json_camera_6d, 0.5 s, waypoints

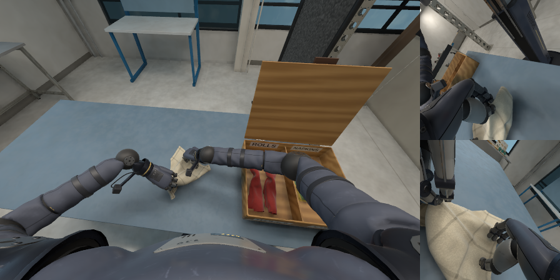R -101 128 761, -2 58 82, -78 -52 35, 47, tips 15 15 125, 21 77 125, 4 78 125, -13 78 122, -27 80 109. L -185 202 634, 10 42 90, -88 -39 28, 0, tips 16 -45 122, 20 -57 126, 4 -53 124, -12 -50 122, -28 -52 109. Base. Head 0 54. Camera 716, 0 -58 -81
{"right": {"position": [-0.101, 0.128, 0.761], "rotation": [-0.628, 0.629, -0.459, -0.778, -0.523, 0.347], "gripper": 0.047, "thumb": [0.015, 0.015, 0.125], "index": [0.021, 0.077, 0.125], "middle": [0.004, 0.078, 0.125], "ring": [-0.013, 0.078, 0.122], "little": [-0.027, 0.080, 0.109]}, "left": {"position": [-0.185, 0.202, 0.634], "rotation": [-0.468, 0.819, -0.332, -0.878, -0.389, 0.279], "gripper": 0.000, "thumb": [0.016, -0.045, 0.122], "index": [0.020, -0.057, 0.126], "middle": [0.004, -0.053, 0.124], "ring": [-0.012, -0.050, 0.122], "little": [-0.028, -0.052, 0.109]}, "base": [0.000, 0.000, 0.000], "head": [0.000, 0.948]}

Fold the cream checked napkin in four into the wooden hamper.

{"right": {"position": [-0.101, 0.135, 0.770], "rotation": [-0.626, 0.629, -0.460, -0.779, -0.522, 0.346], "gripper": 0.045, "thumb": [0.015, 0.016, 0.124], "index": [0.021, 0.077, 0.125], "middle": [0.004, 0.077, 0.125], "ring": [-0.013, 0.077, 0.122], "little": [-0.027, 0.080, 0.109]}, "left": {"position": [-0.186, 0.202, 0.634], "rotation": [-0.468, 0.819, -0.332, -0.878, -0.389, 0.279], "gripper": 0.000, "thumb": [0.017, -0.056, 0.117], "index": [0.020, -0.046, 0.122], "middle": [0.004, -0.050, 0.123], "ring": [-0.012, -0.050, 0.122], "little": [-0.028, -0.052, 0.109]}, "base": [0.000, 0.000, 0.000], "head": [-0.002, 0.948]}
